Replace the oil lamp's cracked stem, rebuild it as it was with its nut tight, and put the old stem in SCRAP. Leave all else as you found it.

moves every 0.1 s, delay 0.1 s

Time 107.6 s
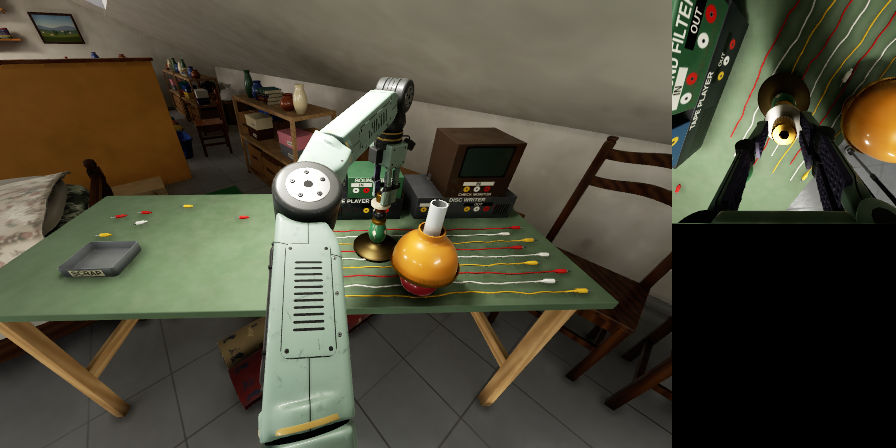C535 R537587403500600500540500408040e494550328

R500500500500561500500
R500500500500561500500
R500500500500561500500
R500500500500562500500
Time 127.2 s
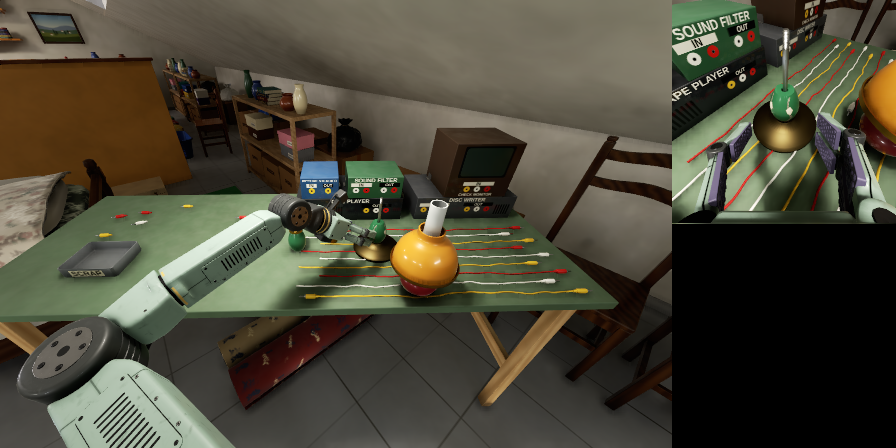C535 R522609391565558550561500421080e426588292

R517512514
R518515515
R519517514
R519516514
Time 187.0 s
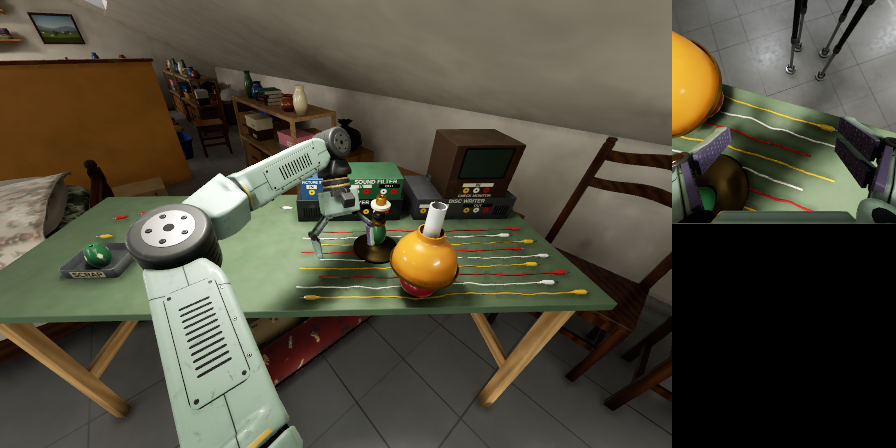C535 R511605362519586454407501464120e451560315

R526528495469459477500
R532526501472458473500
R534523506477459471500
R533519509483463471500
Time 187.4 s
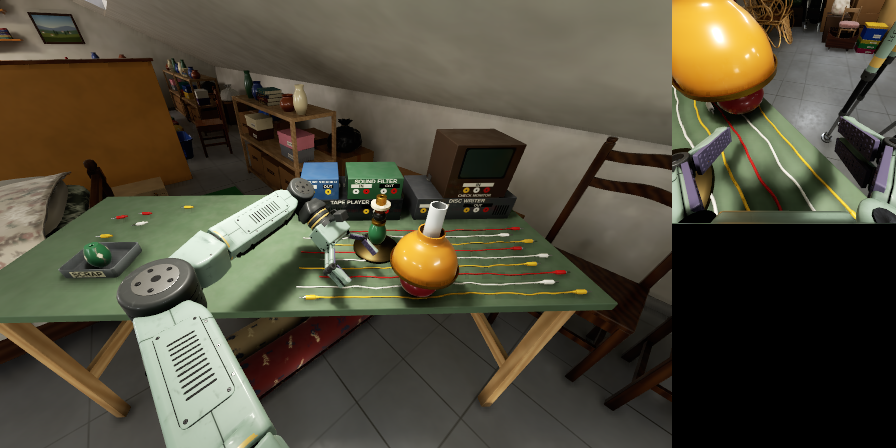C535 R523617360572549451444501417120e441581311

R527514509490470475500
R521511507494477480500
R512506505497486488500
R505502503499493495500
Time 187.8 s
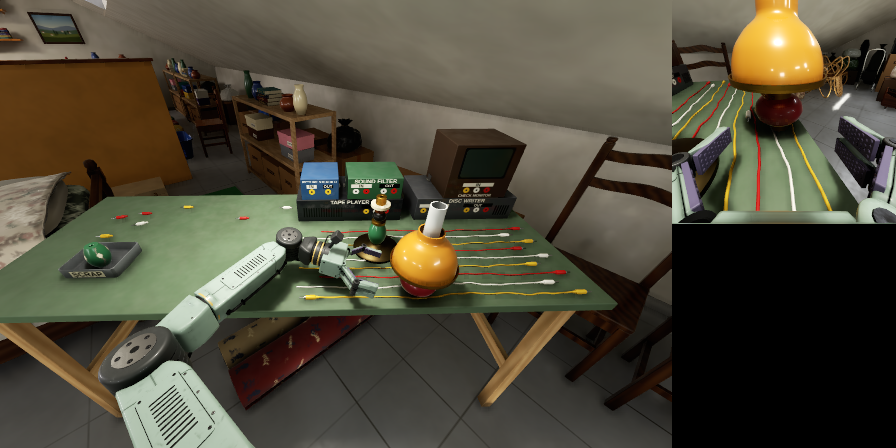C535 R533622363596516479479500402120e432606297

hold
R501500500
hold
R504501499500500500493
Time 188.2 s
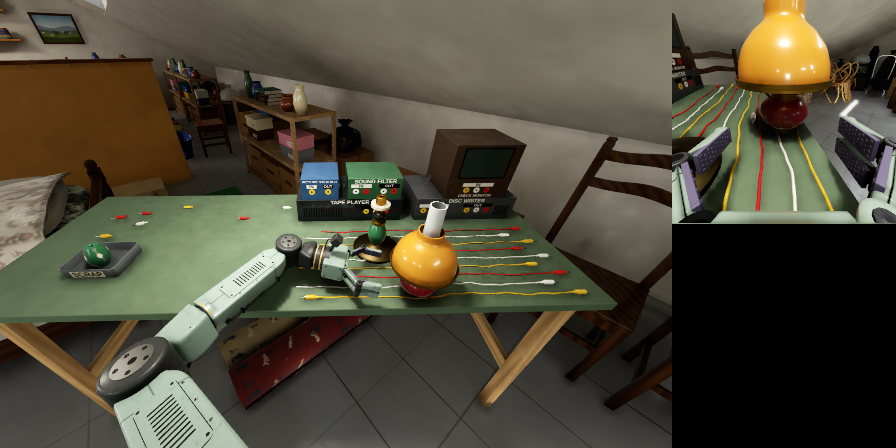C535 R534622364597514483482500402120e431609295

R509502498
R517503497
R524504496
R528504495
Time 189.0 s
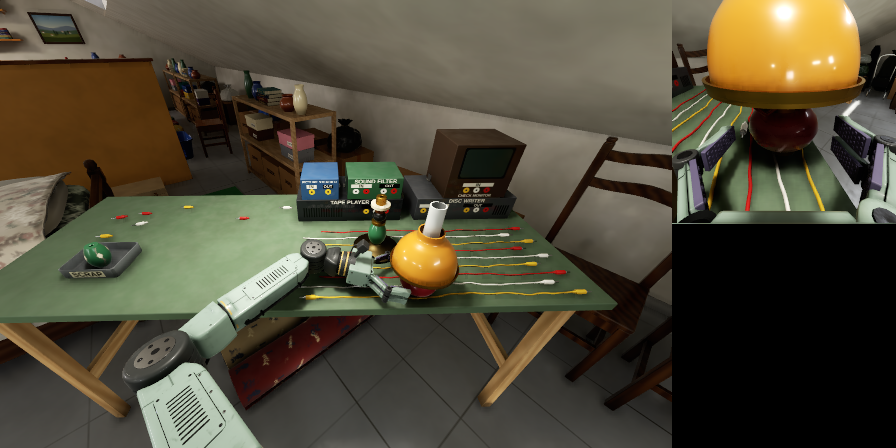C535 R551625360597514482482500402113e436612299

R520503497
R512502498
hold
hold
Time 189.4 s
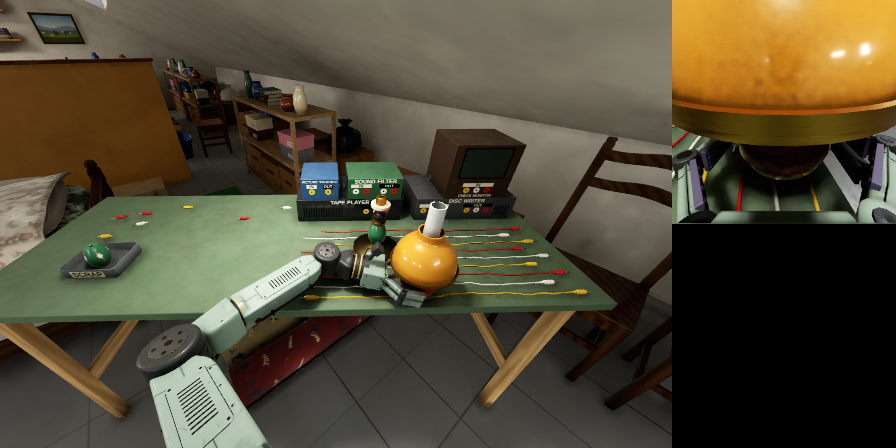C535 R558626359597514483482500402113e439612302

R500500500
hold
R500500500500500500472
hold
hold
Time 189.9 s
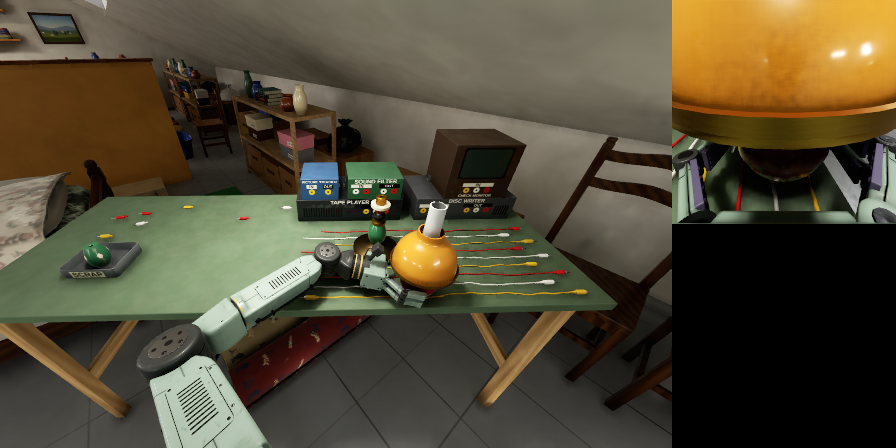C535 R558626359597514483482500402110e439612302

hold
hold
hold
hold
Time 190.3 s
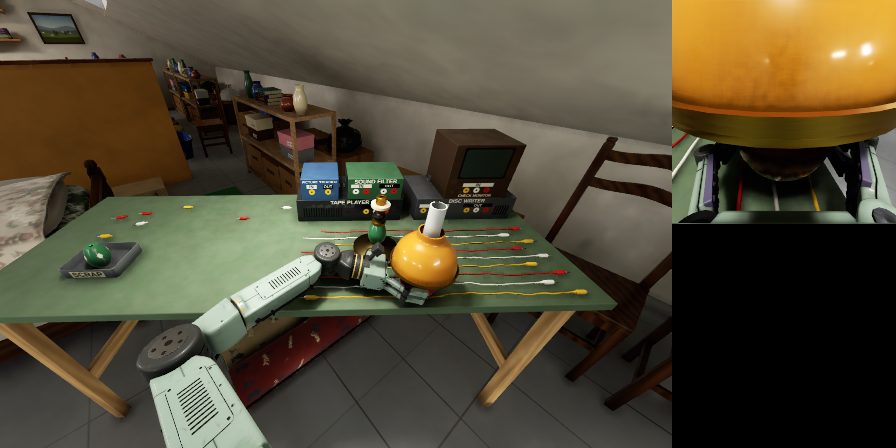C535 R558626359597514483483500402093e439613302

hold
R500497500
R500492500
R500484500
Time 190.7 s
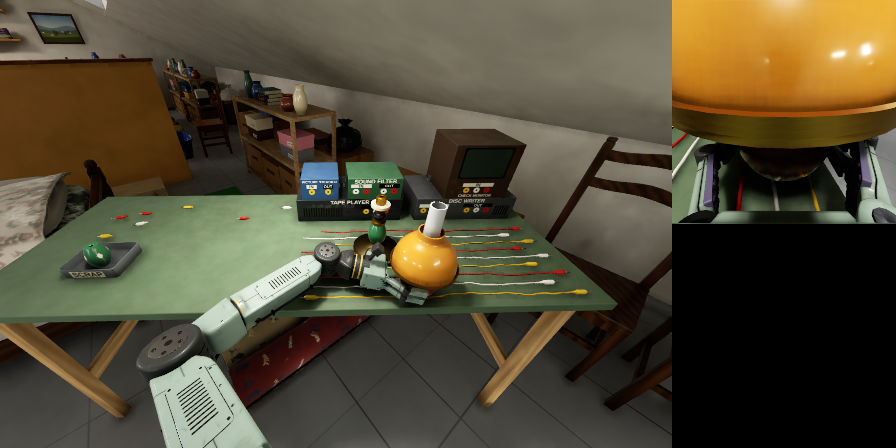C536 R558626359597514483482500402093e438612302

R500474500500500499500
R500466500
R500460500
R499457501
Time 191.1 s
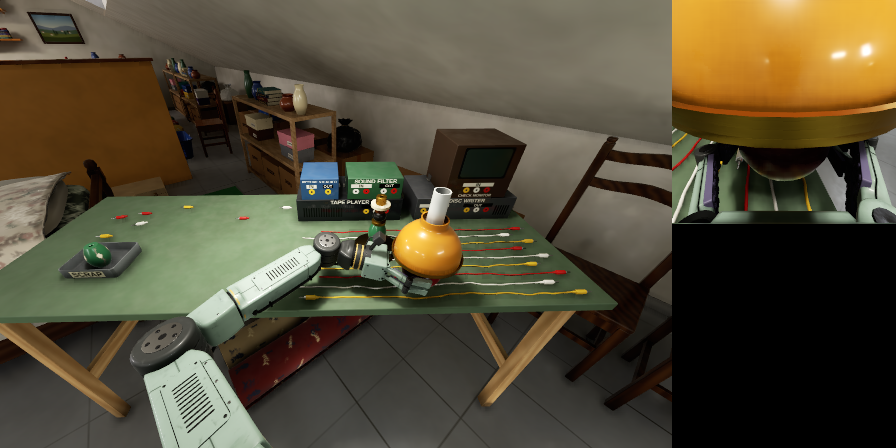C536 R558616359597514483482500402093e438608303

R498457503500499499500e497475504
R497458505500498499500
R496458508500497499500
R493459513500496499500
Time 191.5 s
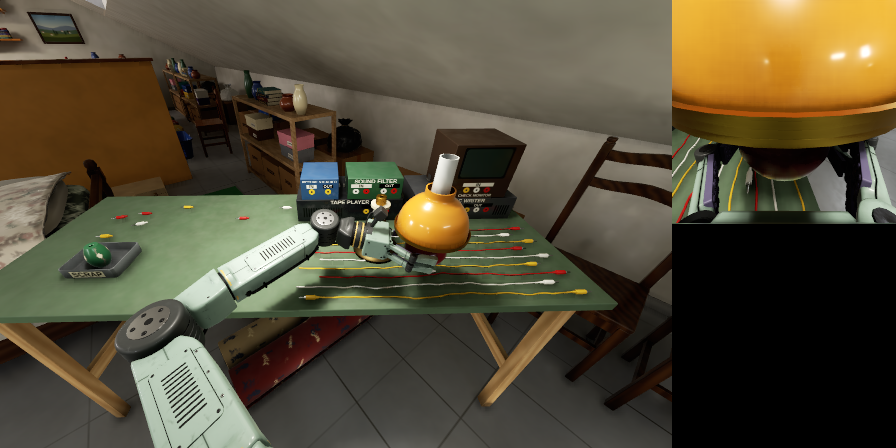C536 R558599361598514484484500401093e436598304

R491462518500495499500
R489464522500493500500
R487468526500492500500
R485471531501491499500
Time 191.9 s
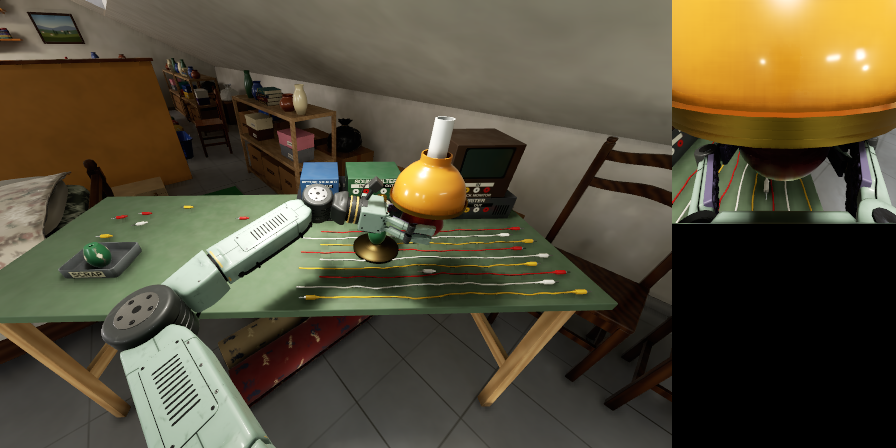C536 R554584369599514492492499400093e436590305

R483477534501490499500
R483482536500489500500
R482486536500490500500e503485503
R483491534500492500500
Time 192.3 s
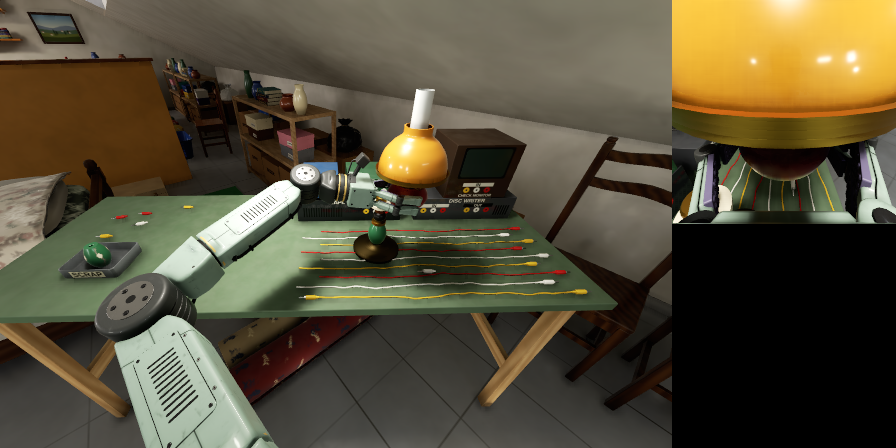C536 R547575383599514506506499400093e436584306

R483495534500493499500
R485499531500494499500
R486501528501495500500
R489501522501497500500
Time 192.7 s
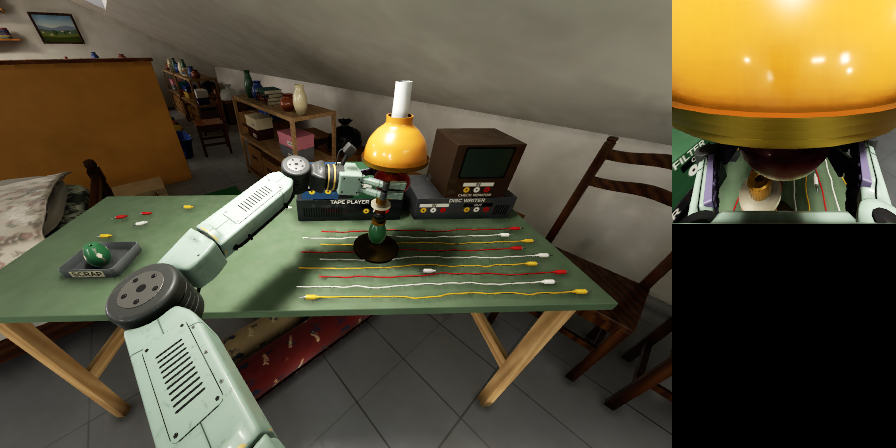C536 R541574397598513515516499401093e439582308

R492500516500498500500
R495500509
hold
R500498500
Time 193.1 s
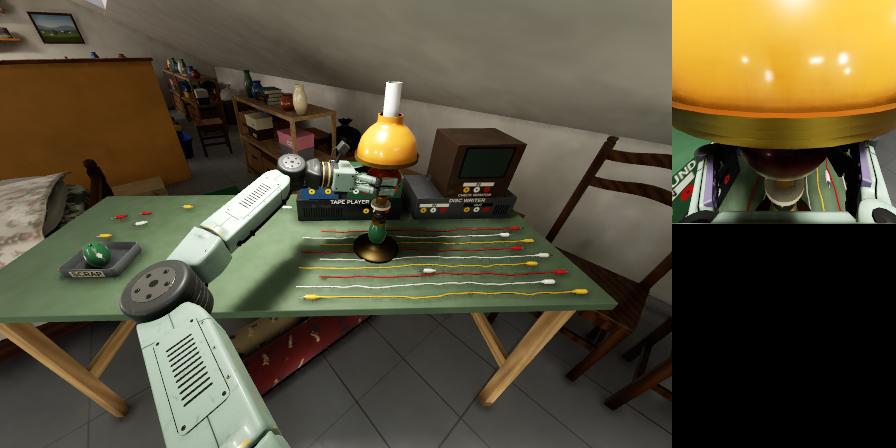C536 R538575403597514518518499402093e442582311

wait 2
R500497499
hold
R500496498
hold
R500496499
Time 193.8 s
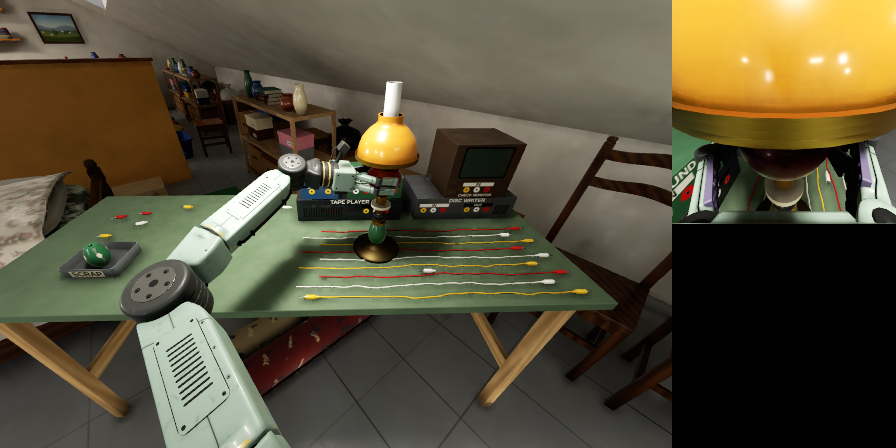C536 R538575403597514518518499402093e442582311

hold
hold
R500501499501499500500
R500504499
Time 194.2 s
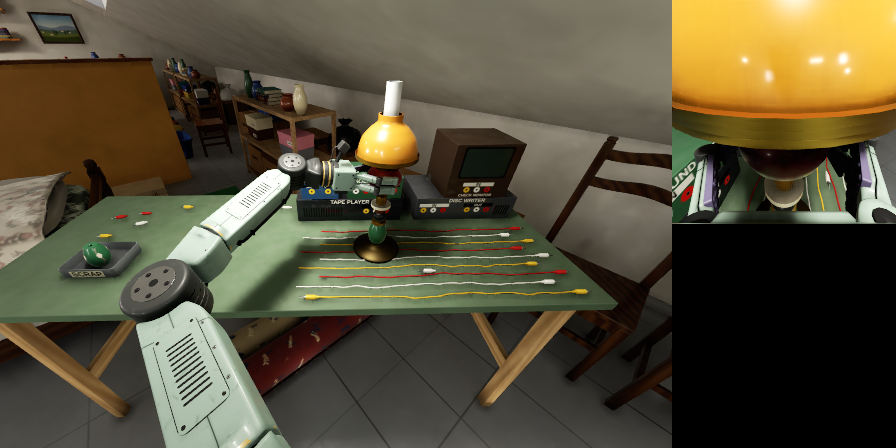C536 R538575403597514518518499402093e442582311

R499505499
R499505499
R500505499
R500505499
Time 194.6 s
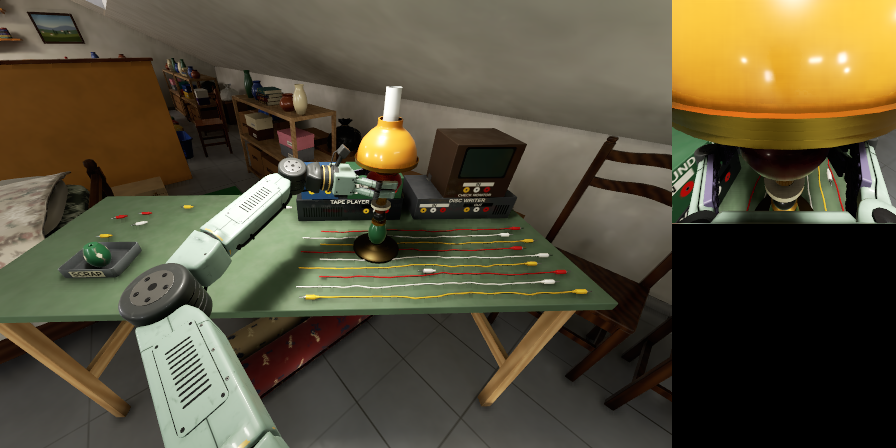C536 R538578403597514519519500402093e441584311

R500504500
R499504500
R500504499e499501499
R500504499e499501499
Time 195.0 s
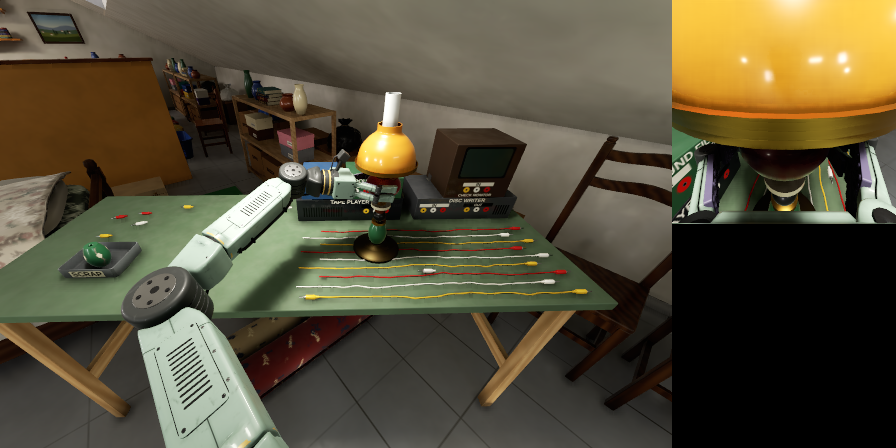C536 R538581403597514519519500402093e441586311

R500501499
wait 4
R499499500
hold
hold
R499501500500500500527
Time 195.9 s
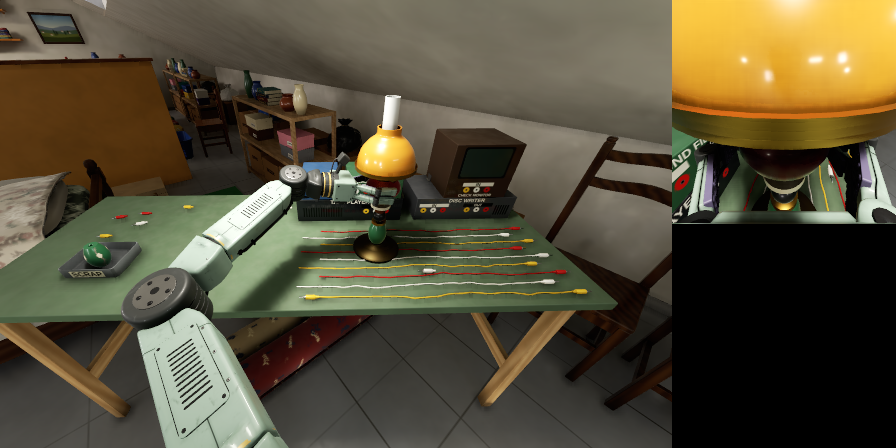C536 R538582403597514519519500402093e441586310

hold
hold
hold
hold
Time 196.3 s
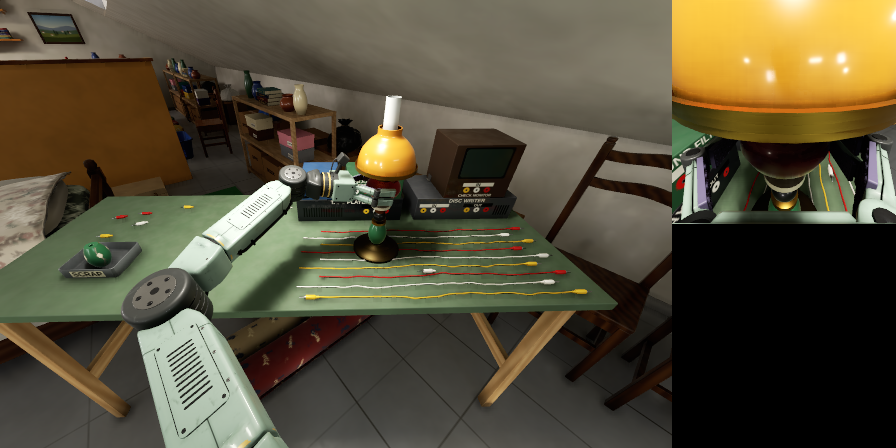C535 R538582403597514519519500402110e441586311

hold
hold
hold
R497499499
R490498498
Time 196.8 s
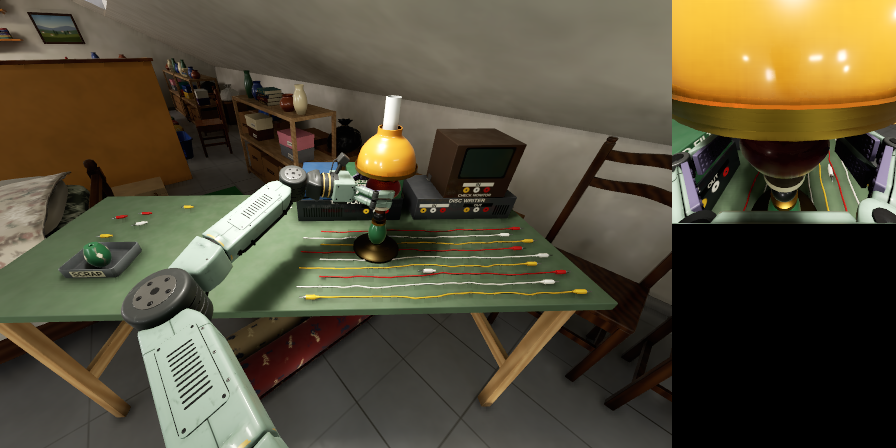C535 R538582403597514519519500402120e441586311

R479497496
R467495494
R460494492e485498484
R456493491e484495483
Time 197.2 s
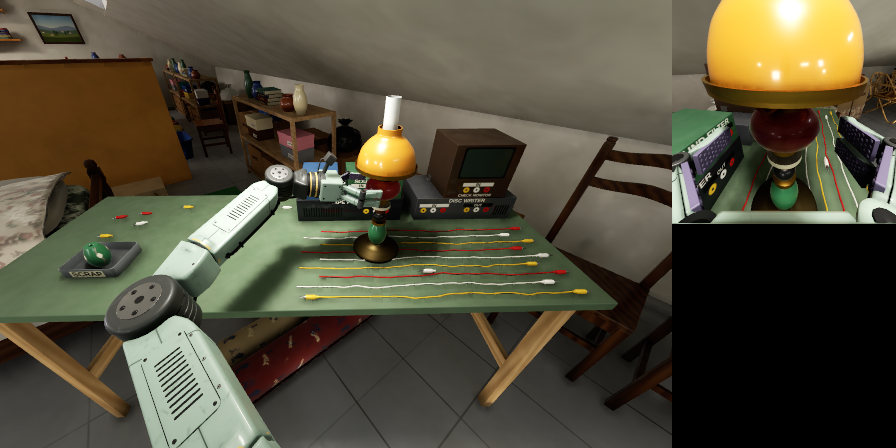C535 R527581401597514519519500402120e437587307

R456494491
R456494492
R463495493
R473496495
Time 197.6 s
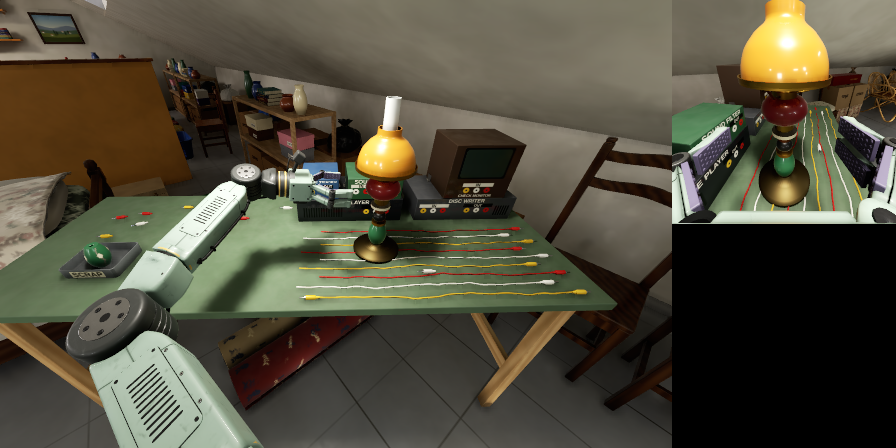C535 R509578398597514519519500402120e431586300

R485497497
R495499499
hold
hold
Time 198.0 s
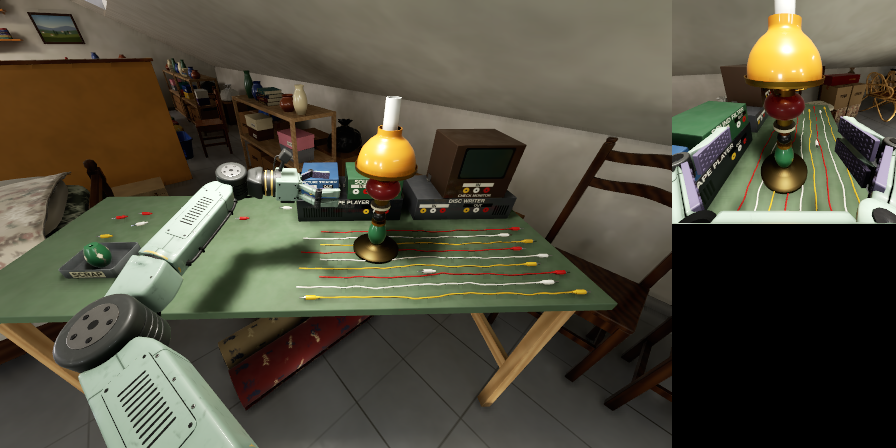C535 R504577397597514519519500402120e430586298

hold
hold
hold
hold
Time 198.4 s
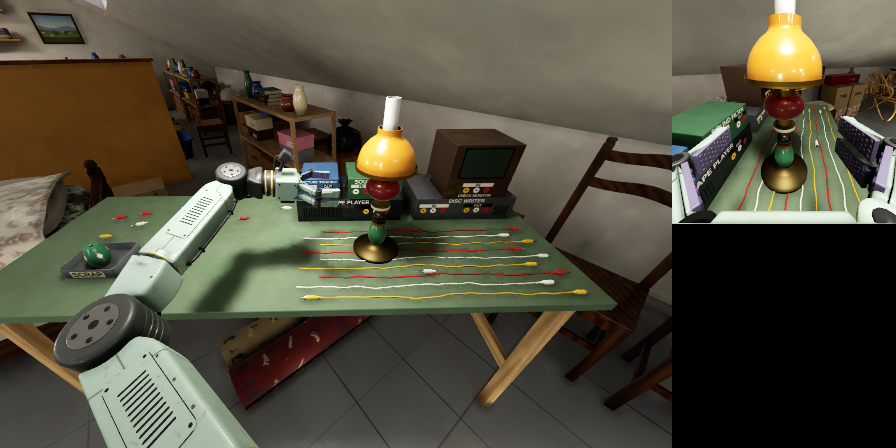C535 R504578397597514519519500402120e430586298

hold
hold
hold
hold
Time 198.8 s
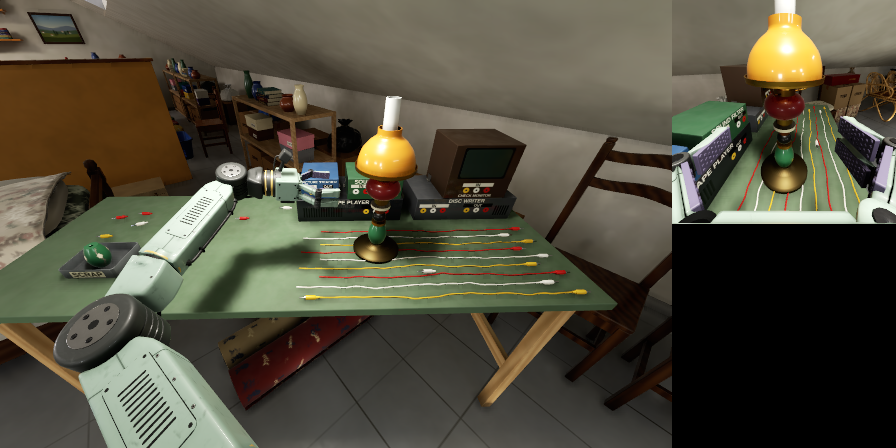C535 R504578397597514519519500402120e430586298

done
